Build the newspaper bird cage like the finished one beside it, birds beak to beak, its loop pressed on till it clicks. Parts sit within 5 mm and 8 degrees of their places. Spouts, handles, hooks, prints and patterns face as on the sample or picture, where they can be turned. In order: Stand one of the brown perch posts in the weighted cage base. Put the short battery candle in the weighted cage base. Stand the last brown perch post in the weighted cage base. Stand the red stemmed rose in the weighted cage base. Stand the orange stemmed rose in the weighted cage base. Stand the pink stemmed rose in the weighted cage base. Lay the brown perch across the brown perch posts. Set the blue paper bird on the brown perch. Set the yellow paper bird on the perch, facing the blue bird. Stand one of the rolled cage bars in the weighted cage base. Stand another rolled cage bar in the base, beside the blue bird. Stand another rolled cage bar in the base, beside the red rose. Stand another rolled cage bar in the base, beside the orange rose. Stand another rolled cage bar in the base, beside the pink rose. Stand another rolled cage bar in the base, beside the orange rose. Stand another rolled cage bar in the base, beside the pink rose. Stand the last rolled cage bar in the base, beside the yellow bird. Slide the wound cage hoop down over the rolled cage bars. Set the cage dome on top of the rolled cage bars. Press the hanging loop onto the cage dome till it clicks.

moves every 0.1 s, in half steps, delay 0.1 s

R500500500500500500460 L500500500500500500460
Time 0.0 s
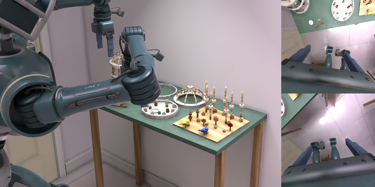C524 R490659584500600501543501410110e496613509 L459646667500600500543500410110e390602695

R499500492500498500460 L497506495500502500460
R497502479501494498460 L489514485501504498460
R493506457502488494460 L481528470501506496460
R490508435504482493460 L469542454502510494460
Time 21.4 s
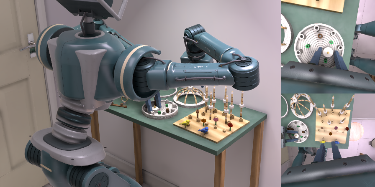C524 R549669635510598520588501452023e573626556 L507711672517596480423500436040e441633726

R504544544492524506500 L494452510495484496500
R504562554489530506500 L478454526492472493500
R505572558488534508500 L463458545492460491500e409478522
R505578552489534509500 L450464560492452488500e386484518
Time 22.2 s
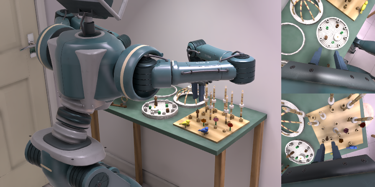C524 R550698654502600502558500418023e576636582 L489695694542590489475499403040e399629730

R499526502499510504500 L441486573498450485500
R500514500 L446492565499456486500
R500506500500502500500 L458496554501464490500
L473502537501474493500
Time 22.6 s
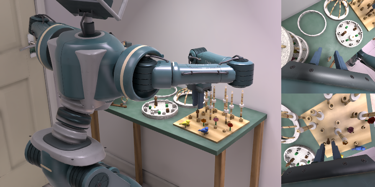C524 R550702654500600501554501416023e575638583 L479693707552585502506499400040e377632722

L483506522501484496500
L491506511
hold
L500500500
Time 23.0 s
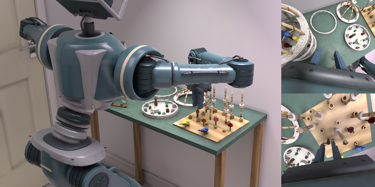C524 R550702654500600501554501416023e575638583 L475694712554584508516500401040e373633720

hold
hold
R501508498
R501518498
R500526500
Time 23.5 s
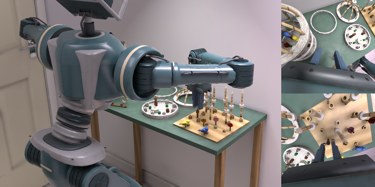C524 R550704654500600501554501416023e575638583 L475694712554584508516500401040e373633720

R500526500
R500522500
R500516500
hold
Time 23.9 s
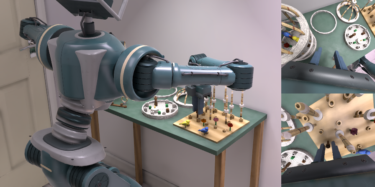C524 R550709654500600501554501416023e575641583 L475694712554584508516500401040e373633720

R500502500
R500500500500500500487
hold
hold
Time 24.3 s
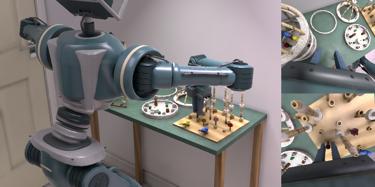C524 R550709654500600501554501416013e575641583 L475694712554584508516500401040e373633720

hold
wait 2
R500484500
R499468502
R488466508
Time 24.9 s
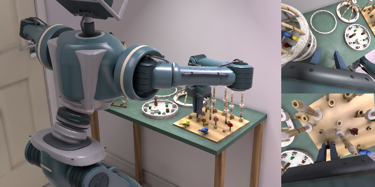C524 R550707654500600501554501416013e575639583 L476694712554584508516500401040e373633720

R470474519
R444482534e492492554
R424488545e485490578
R414494550e479500585
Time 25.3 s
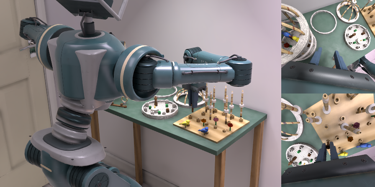C524 R539701661500600501554501416013e574637594 L475694712554584508516500401040e373633720

R414498550e472504587
R428502543500500500500e471504576
R443508532e475508556 Le503498500
R464512519
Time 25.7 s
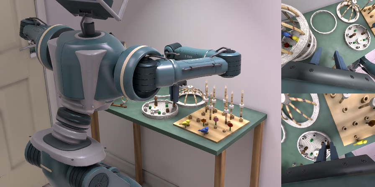C524 R522702670501600500554500416013e568639610 L475694712554584508516500401040e373633720

R484516510
R495512503
hold
hold
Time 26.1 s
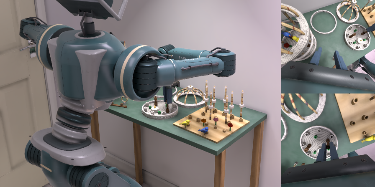C524 R520704671500600501554500416013e567640612 L475694712554584508516500401040e373633720

hold
R502502501
R502506501
R500508500
R498508499
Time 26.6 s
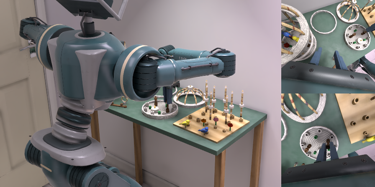C524 R520705671500600501554500416013e567640612 L475694712554584508516500401040e373633720

R500510500
R500514500
R500520500
R500522500
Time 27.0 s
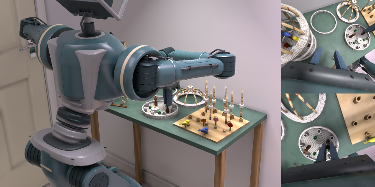C524 R520708671500600501554500416013e567642612 L475693712554584508516500401040e373633720

R500520500
R500516500
R500516500
hold
hold
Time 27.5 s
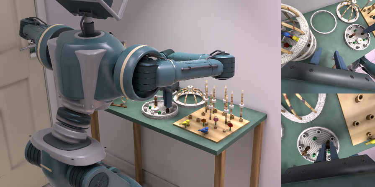C524 R520709671500600501554500416013e566642612 L475694712554584508516500401040e373633720

R500508500
R500502500500500500510
R500500500
hold
hold
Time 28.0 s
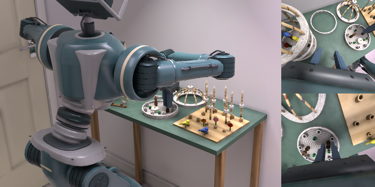C524 R520709672500600500554500416023e566642612 L475694712554584508516500401040e373633720

hold
hold
R500484500
R500468500
R505464497
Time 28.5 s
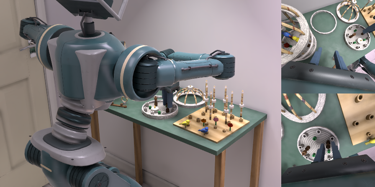C524 R520707671500600501554500416023e567641612 L476693712554584508515500401040e373633720

R512470492501498498500
R531480477504498495500
R551488463505496491507
R567496450505496491500
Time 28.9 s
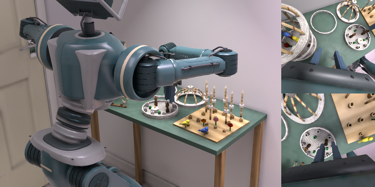C524 R525701668503600503555501416023e570637605 L475694712554584508515500401040e373633720

R577500442506496490500
R581502441508494488500
R581504441508494488500
R580506439506496490500
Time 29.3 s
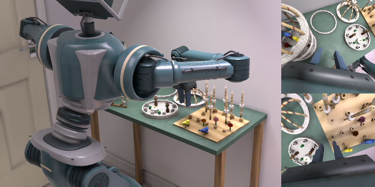C524 R542701655511599509558501419030e575636584 L475694712554584508515500401040e373633720

R580506439506496490500
R580506442508494491500
R580506442509494489500
R578506441508496488500
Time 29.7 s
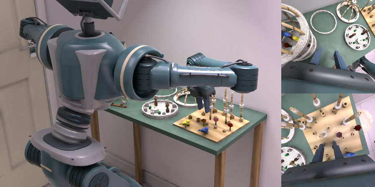C524 R560702642518597515562501421030e574636560 L475694712554584508515500401040e373633720

R576506444506496490500
R563508452505496491500
R551510463505496494500
R535512475504498495500
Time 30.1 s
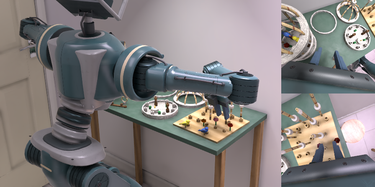C524 R577704630524595522565501424030e569636544 L475694712554584508516500401040e373633720

R522512484503500497500
R509508492
hold
hold
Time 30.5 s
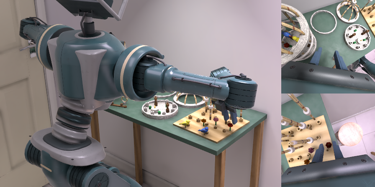C524 R580706628526594523565501424030e568636542 L475694712554584508516500401040e373633720

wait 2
R499510502
R499522502
R500526500
R501520498e503498505
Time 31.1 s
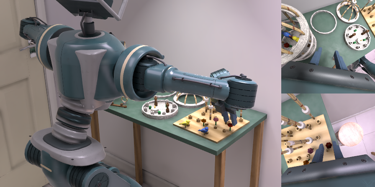C524 R580709628526594523565501424030e568637543 L475694712554584508516500401040e373633720

R500510500501500498500
R500502500
hold
R500500500500500500497
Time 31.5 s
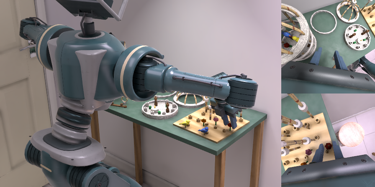C524 R580711628526594523565501424030e568637543 L475694712554584508515500401040e373633720

R500500500500500500496
hold
R500500500500500500497
hold
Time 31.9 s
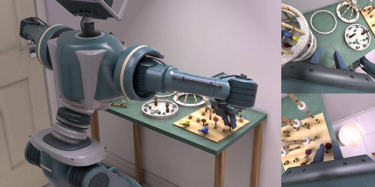C524 R580711628526594523565501424023e568637543 L475694712554584508516500401040e373633720

R500500500500500500497
hold
hold
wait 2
R500482500
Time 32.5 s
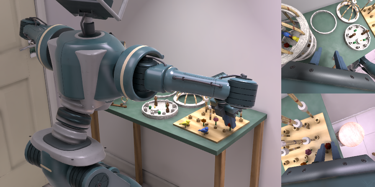C524 R580711628526594523565501424020e568637543 L475694712554584508516500401040e373633720

R497464503500496500500
R487456512500490500500
R469458523500484500500
R445464539500476500500
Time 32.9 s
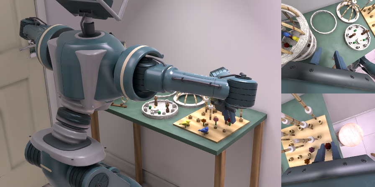C524 R577703630525594525569501427020e568635543 L475694712554584508516500401040e373633720

R423474552500470500500
R412484561500468500500
R409490564500468500500e525494583
R409494564500468500500
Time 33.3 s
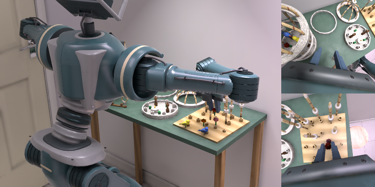C524 R560698641519594530583501444020e573635556 L475694712554584508516500401040e373633720

R408494563500468500500
R408494563499468502500
R408494563500468503500
R408494563502466501500
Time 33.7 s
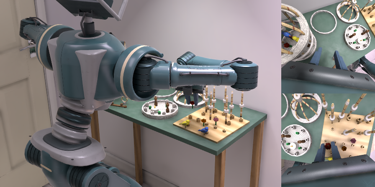C524 R540696656511594533594500466020e576635578 L475694712554584508516500401040e373633720

R409494561500466500500e489494604
R409496561500468500500e480494605
R409498561502468501500e474498600
R412508558502468501500
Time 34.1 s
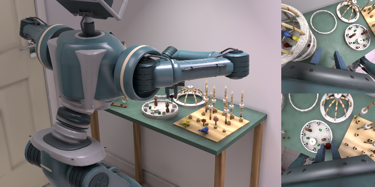C524 R519696669503594534600501491020e572634601 L475694712554584508516500401040e373633720

R420518555500470500500
R436532543500474500500
R457542528502478501500
R480540514502486501500
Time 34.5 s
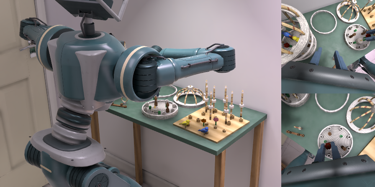C524 R502702680494594534599501514020e565638616 L475694712554584508516500401040e373633720

R493530505500492500500
R498516499500496500500
hold
hold
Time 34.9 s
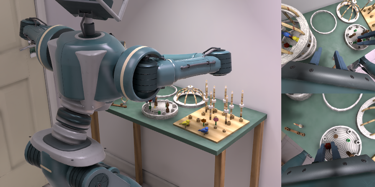C524 R501706681493594534598501518020e564641617 L475694712554584508515500401040e373633720

hold
R500502500
R500506500
R500508500
R500508500
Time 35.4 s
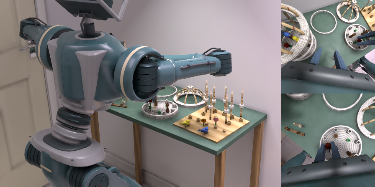C524 R501707681493594534598501518020e564641616 L475694712554584508516500401040e373633720

R500510500
R500512500
R500512500
R500508500
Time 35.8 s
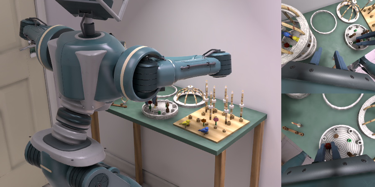C524 R501709681493594534598501518020e564643617 L475694712554584508516500401040e373633720

R500504500
R502502501
hold
R500500500
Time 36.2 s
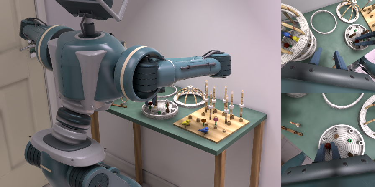C524 R501710681493594534598501518020e564643617 L475694712554584508516500401040e373633720

R500500500500500500507
hold
hold
hold
hold
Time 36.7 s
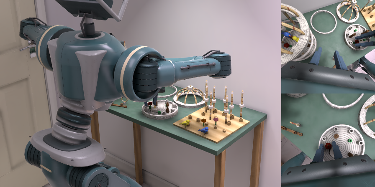C524 R501710681493594534598501518027e564643617 L475694712554584508516500401040e373633720

hold
hold
hold
R500484500
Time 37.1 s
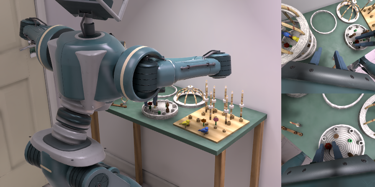C524 R501710681493594534598501518027e564643617 L475694712554584508516500401040e373633720

R503468500500502500500
R512462492500508500500
R523464483500516500500
R543470466500526500500
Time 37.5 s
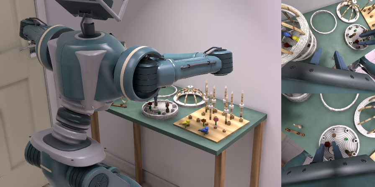C524 R505702678496594535600501509027e566639614 L475694712554584508515500401040e373633720

R563480449500532500500
R575492441500536500500
R578500438500538500500
R579506437498538499500
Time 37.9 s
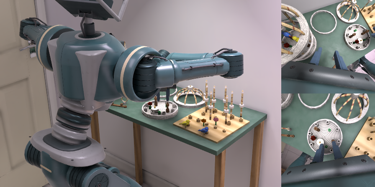C524 R520700667504594535599501485027e573637597 L475694712554584508515500401040e373633720

R581508435498538499500
R581508435500538500500
R581506435500538500500
R579508437498538499500
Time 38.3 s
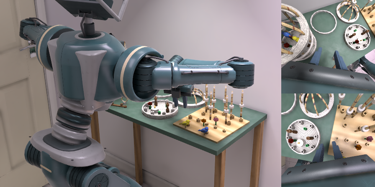C524 R540702651515594532589501454027e576638576 L475694712554584508515500401040e373633720

R575510438498536499500e494492415
R564510447498530499500
R552510458500524500500
R535514472500518500500
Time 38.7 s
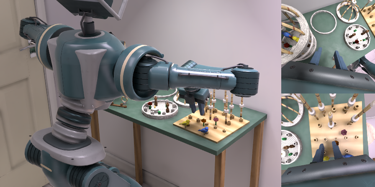C524 R552704641521594528578501437027e574637559 L475694712554584508516500401040e373633720

R520512483498512499500
R508506494
R501502498500502500500
R500500500
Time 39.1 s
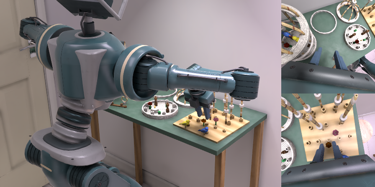C524 R555706639523594526574500433027e573637557 L475694712554584508516500401040e373633720

hold
R500502500
R500512500
R500522500
R500524500
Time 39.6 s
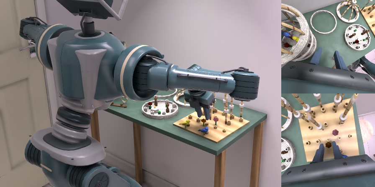C524 R555707639523594526574500433027e573638558 L475694712554584508516500401040e373633720

R500520500
R500512500
hold
hold
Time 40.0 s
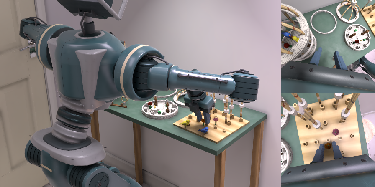C524 R555711639523594526574500433027e573640558 L475694712554584508516500401040e373633720

R500498500500500500497
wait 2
R500500500500500500496
hold
R500500500500500500497
hold
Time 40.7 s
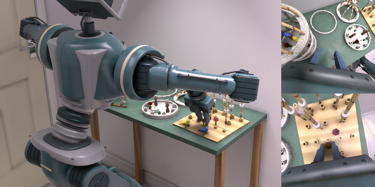C524 R555711639523594526574500433020e573640558 L475694712554584508516500401040e373633720

hold
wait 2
R500484500
R500470503
R491470513
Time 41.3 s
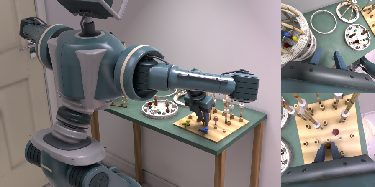C524 R555707639523594526574501433020e573638558 L475694712554584508516500401040e373633720

R479476527500502500500
R462482549500506500500
R447490570500506500500
R439496582500506500500e503502627
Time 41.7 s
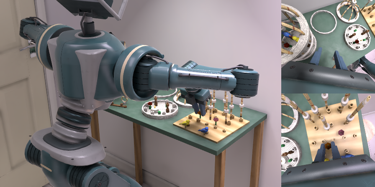C524 R547703649524594525572501431020e576639573 L475694712554584508516500401040e373633720

R438498584500506500500
R438498584500506500500
R436500582500506500500
R437502581500506500500
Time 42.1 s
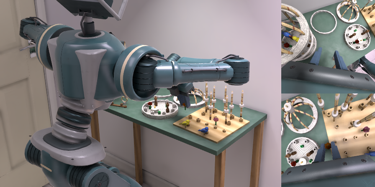C524 R533703668525594524568500427020e571640601 L475694712554584508516500401040e373633720

R441504576500506500500
R451506566502506501500
R461508551
R475512531501502498500
